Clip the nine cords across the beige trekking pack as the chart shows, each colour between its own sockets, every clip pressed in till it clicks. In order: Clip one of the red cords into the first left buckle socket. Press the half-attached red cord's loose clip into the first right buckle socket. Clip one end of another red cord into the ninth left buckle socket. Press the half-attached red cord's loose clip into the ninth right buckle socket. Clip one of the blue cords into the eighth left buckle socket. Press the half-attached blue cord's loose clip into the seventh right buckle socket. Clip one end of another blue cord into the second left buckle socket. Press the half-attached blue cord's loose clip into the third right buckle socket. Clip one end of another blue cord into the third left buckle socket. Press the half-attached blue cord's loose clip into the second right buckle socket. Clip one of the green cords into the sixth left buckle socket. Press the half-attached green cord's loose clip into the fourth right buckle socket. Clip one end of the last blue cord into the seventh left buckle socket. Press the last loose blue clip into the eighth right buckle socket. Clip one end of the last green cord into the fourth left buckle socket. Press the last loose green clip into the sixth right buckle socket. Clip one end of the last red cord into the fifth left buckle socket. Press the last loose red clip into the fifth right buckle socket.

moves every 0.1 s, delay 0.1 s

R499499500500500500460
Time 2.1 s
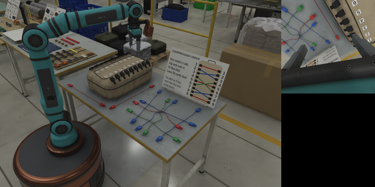C534 R490630571500600500459500591110

R489503502500503500460
R474508505500508500460
R454515509500514500460
R438521513500519500477
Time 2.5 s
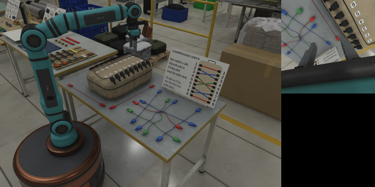C534 R486631572500600500463500593047

R427527516500523500500
R421529518500525500500
R419530518500525500500
R418530518500525500500
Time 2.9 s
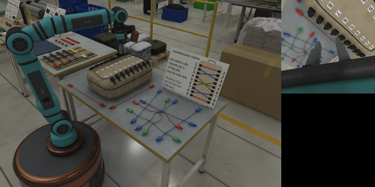C534 R465640577500600499486501599034

R418531517501525500500
R418531517501526500500
R418530517501526500500
R418530518501526501500
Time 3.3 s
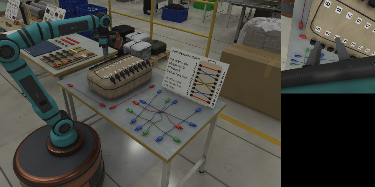C534 R440649582501600500514500599034

R419530518501525501500
R420530517500525501500
R422532517500524501500
R424535516500522501500
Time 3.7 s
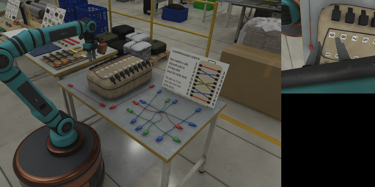C534 R412660588501600499543500590034

R427541516501520501500
R430547515501517501500
R433554515501514501500
R438561514501511501500
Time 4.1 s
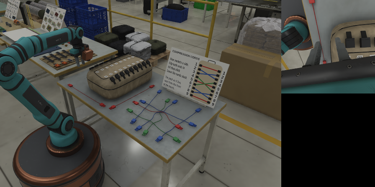C534 R390674593501600500560500580034

R443567513500508501500
R448571511500505501500
R455569510
R463560508
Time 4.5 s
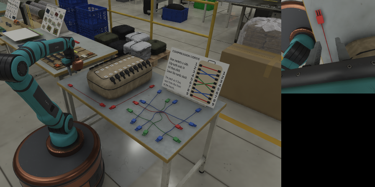C534 R374695597501600499566500576034

R473546506
R484528504
R492513502501500501500
hold
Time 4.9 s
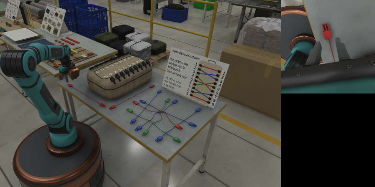C534 R368706598501600499566500575034

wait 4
R499499500
hold
hold
R499509500
R500519500
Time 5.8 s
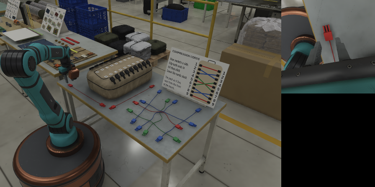C534 R367707598500600500566500575034

R501527500
R501528500
R500521499
hold
